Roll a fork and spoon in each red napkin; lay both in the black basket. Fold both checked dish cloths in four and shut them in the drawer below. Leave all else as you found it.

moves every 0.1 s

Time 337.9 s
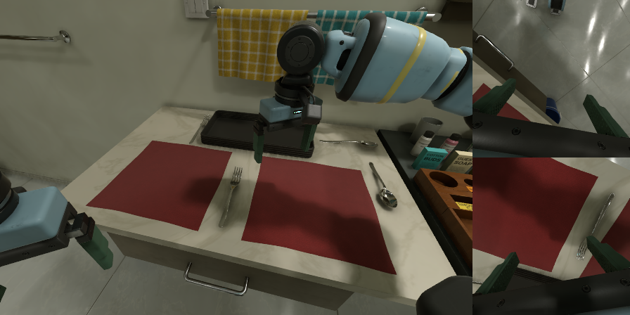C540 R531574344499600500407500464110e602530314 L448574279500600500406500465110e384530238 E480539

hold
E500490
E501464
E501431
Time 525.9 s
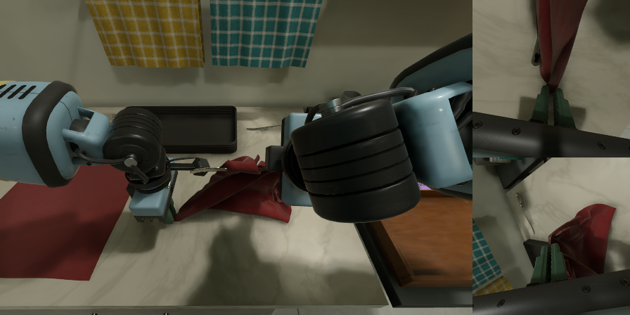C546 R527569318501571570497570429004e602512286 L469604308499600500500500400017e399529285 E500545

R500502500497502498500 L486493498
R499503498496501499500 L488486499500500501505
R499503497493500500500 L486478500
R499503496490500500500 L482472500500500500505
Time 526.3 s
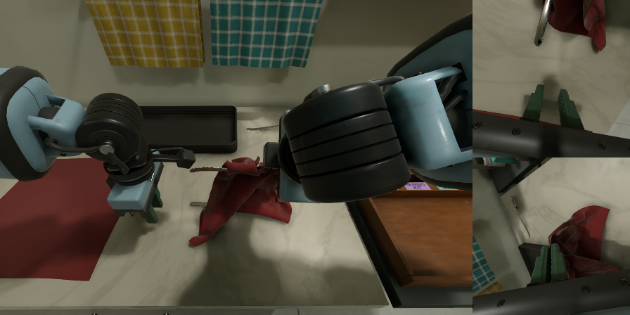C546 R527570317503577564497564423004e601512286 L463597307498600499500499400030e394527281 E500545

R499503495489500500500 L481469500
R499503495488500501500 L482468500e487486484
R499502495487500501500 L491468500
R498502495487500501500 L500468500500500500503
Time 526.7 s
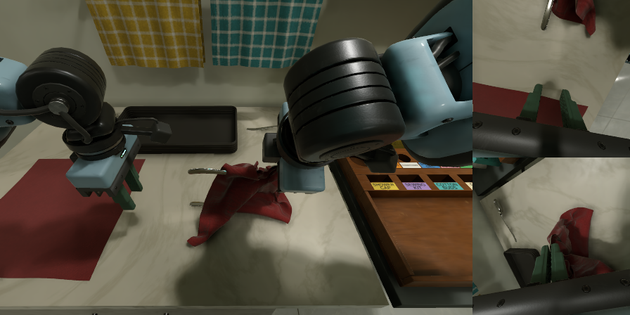C546 R526570315502587549496549413004e602513286 L457583307499600500500500400033e389521275 E500545

R498502495487500501500 L504469501
R498502495487500500500 L504469501
R498502495487500500500e498501502 L505468500e507484498
R498502495487500501500 L506471500e508484499
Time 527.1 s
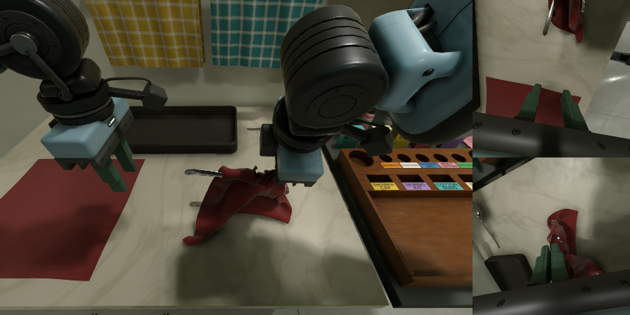C546 R525571313502595531496531405004e601515287 L459569308499600500500500400033e391515274 E500545

R498501496489500501500 L512483500
R498501497491500501500 L519495500
R498501497492500500500 L523500500
R499501497493500500500 L521501500
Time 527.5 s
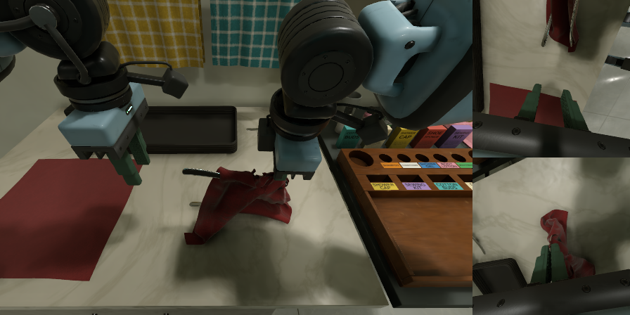C546 R524572311501598518496518402004e600516288 L468566308498600499500499400033e396512277 E500545

R499501499495500500500 L513501500
hold
hold
hold
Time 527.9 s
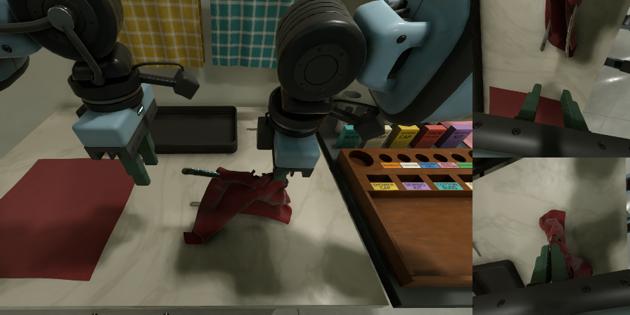C546 R524572311501599515496515401004e600517289 L470566308499600499500499400033e399511279 E500545

hold
L509496499500500494500
L517492499500499488500
L520490499500499485500e492503496
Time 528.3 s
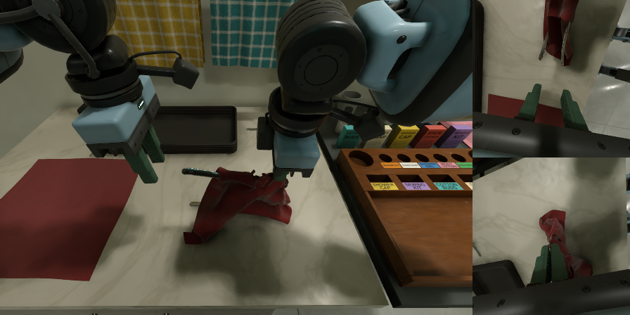C546 R524572311501599515496515401004e600517289 L474564307510599500501499400033e398512278 E500545

L521491498500500486500
L524494499501500491500
L527498500500500497497
L528500500
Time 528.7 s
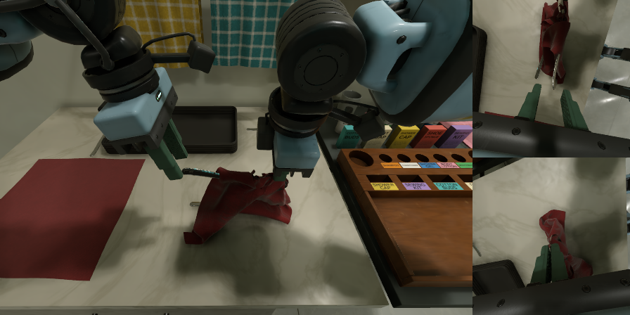C546 R524572311501599515496515401004e600517289 L485562307520598500501500400033e400512280 E500545

L527501500
L517505500
L505509500
L499510500
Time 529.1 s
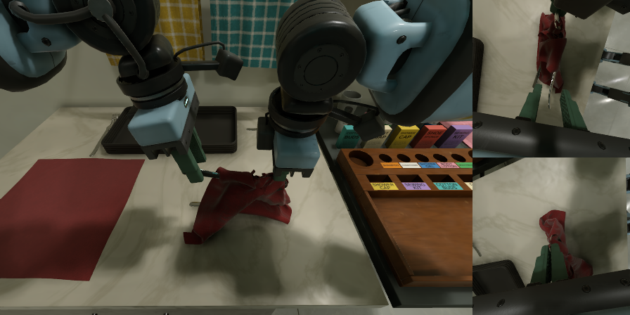C546 R524572311501599515496515401004e600517289 L491564307520598500501500400030e407512284 E500545

L499510500
L500510500e499501500
L500510500
hold
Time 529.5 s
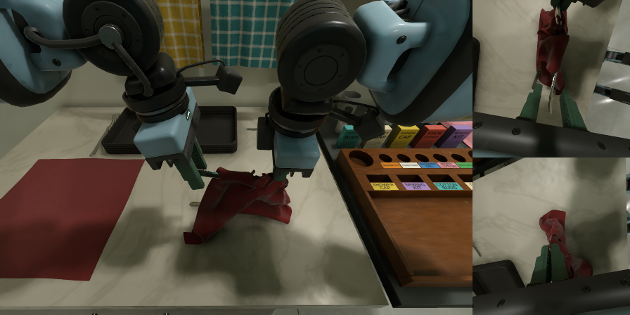C546 R524572311501599515496515401004e600517289 L491569307520598500501500400030e406513284 E500545

L500502500
hold
L500500500
hold
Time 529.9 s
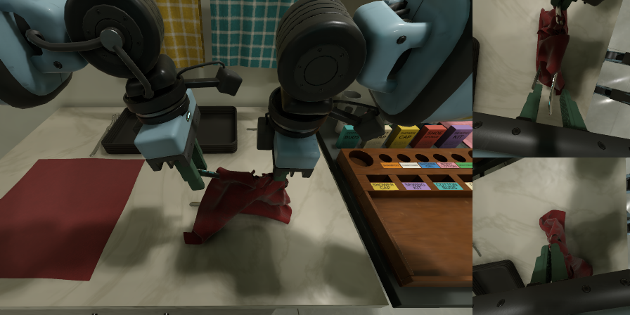C546 R524572311501599515496515401004e600517289 L491569307520598500501500400030e406514284 E500545

hold
hold
hold
L500500500500500500494
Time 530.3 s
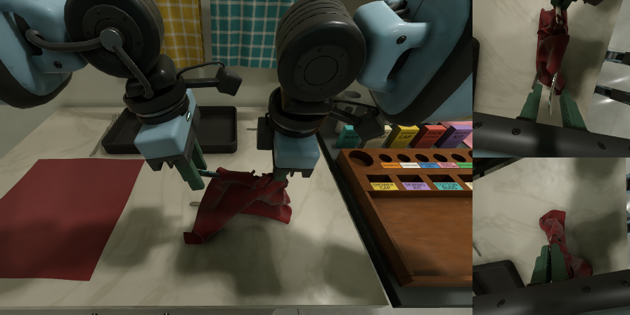C546 R524572311501599515496515401004e600517289 L491569307520598500501500400029e406514284 E500545

hold
L500500500500500500496
hold
L500500500500500500494
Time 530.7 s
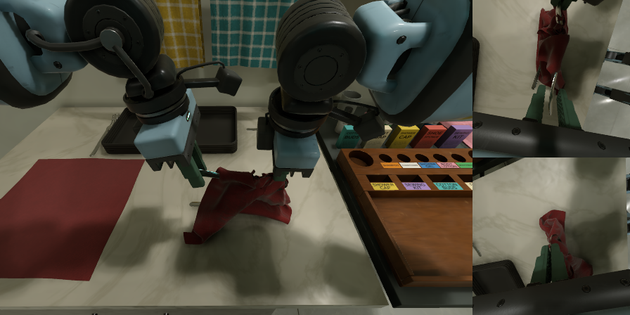C546 R524572311501599515496515401004e600517289 L491569307520598500501500400014e406514284 E500545

hold
L500500500500500500495
hold
hold
